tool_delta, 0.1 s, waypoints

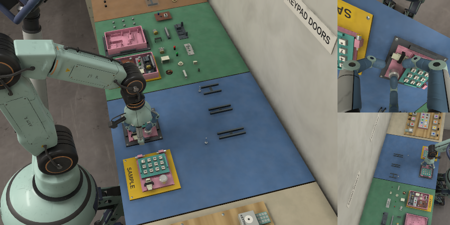R -147 907 730, 1 100 1, -9 -1 100, 39, tips 0 -28 132, 25 14 133, -23 13 130. Base. Camera 936, -5 74 67, 100 6 0

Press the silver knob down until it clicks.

R502499507501500500501t500500500i500500499m498501505 B500501500
